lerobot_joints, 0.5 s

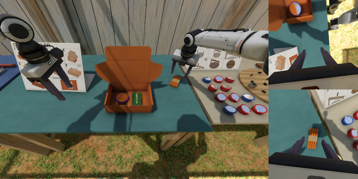R joints 99 23 -123 48 104 -66 56, 677 -303 83, 22 -14 -97, -54 -84 0, 77. L joints 122 58 -121 103 105 -83 -51, 450 320 163, 0 -1 -100, -100 0 0, 67. Torso joints 363. Base. Head 0 48. Camera 149 0 510, 67 0 -74, 0 -100 0
{"right_j1.pos": 99.3, "right_j2.pos": 23.1, "right_j3.pos": -122.8, "right_j4.pos": 48.5, "right_j5.pos": 103.8, "right_j6.pos": -65.9, "right_j7.pos": 56.5, "right_grip.pos": 61, "left_j1.pos": 121.5, "left_j2.pos": 58.1, "left_j3.pos": -121.0, "left_j4.pos": 102.7, "left_j5.pos": 105.4, "left_j6.pos": -83.2, "left_j7.pos": -50.8, "left_grip.pos": 52, "t1.pos": 362.5, "forward.pos": 0.0, "left.pos": 0.0, "turn_left.pos": 0.0, "pan.pos": 0.0, "tilt.pos": 48.0}

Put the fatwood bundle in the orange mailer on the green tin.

{"right_j1.pos": 94.6, "right_j2.pos": 22.1, "right_j3.pos": -122.0, "right_j4.pos": 45.4, "right_j5.pos": 102.5, "right_j6.pos": -63.0, "right_j7.pos": 55.8, "right_grip.pos": 61, "left_j1.pos": 121.5, "left_j2.pos": 58.0, "left_j3.pos": -121.1, "left_j4.pos": 102.7, "left_j5.pos": 105.2, "left_j6.pos": -83.3, "left_j7.pos": -50.5, "left_grip.pos": 52, "t1.pos": 362.5, "forward.pos": 0.1, "left.pos": 0.0, "turn_left.pos": 0.0, "pan.pos": -0.1, "tilt.pos": 47.9}
